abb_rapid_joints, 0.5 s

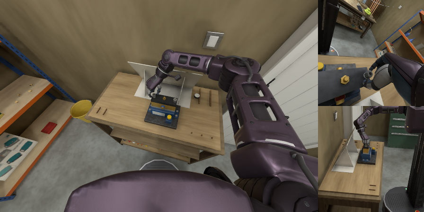R joints 87 19 -102 71 129 -66 -81, 490 25 197, 0 0 -100, -51 86 0, 17, tips 13 18 105, 12 60 105, 5 36 62, -8 33 55, -18 33 50. Torso joints 785. Base. Head 0 57. Camera 121 -2 653, 54 0 -84, 0 -100 0
MoveAbsJ [87.2,18.9,-102.3,71.1,129.3,-66.2,-80.5], vmax, fine, tool0;
g_MoveTo 17.2;
Set_thumb [12.6,18.3,104.5];
Set_index [12.4,60.1,105.4];
Set_middle [5.2,36.1,61.6];
Set_ring [-8.0,33.4,55.3];
Set_little [-18.3,33.0,49.6];
Set_torso [785.1];
Set_base [0.0,0.0,0.0];
Set_head [0.0,57.1];

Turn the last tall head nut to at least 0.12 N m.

g_MoveTo 5.2;
Set_thumb [12.7,28.7,104.6];
Set_index [12.5,55.8,105.6];
Set_middle [5.6,36.1,62.3];
Set_ring [-8.0,33.5,54.8];
Set_little [-18.2,33.0,49.7];
Set_base [0.0,0.1,0.0];
